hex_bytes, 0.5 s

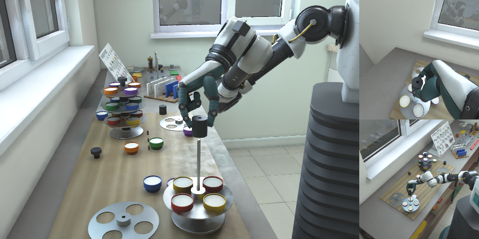R 37 246 621, 6 87 -50, -99 0 -13, 16, tips 15 24 124, 15 65 125, 7 45 63, -10 42 56, -22 41 51. Base. Camera 504, 0 36 93, 100 1 0

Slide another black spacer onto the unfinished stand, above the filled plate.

7CB80D862800800800FC9800800800800800800800800800800800800800800800800800800
